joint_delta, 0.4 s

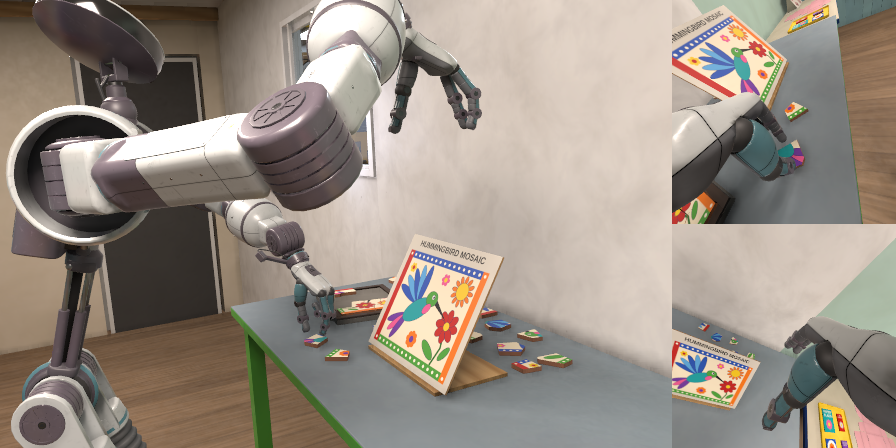R joints 107 54 -56 113 -107 101 -129, 648 -244 547, 0 0 -100, 100 0 0, 119, tips 21 -14 152, 30 130 154, 6 130 155. L joints 75 67 -90 129 55 -40 23, 470 145 46, -8 -8 -99, -66 75 0, 19, tips 21 -31 153, 23 -86 155, 9 -54 93. Torso joints 532. Base. Camera 221 -1223 538, 23 96 -16, 97 -24 -6

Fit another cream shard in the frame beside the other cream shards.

L487490496484491509494501t500500500i500500500m500500500 B500500500
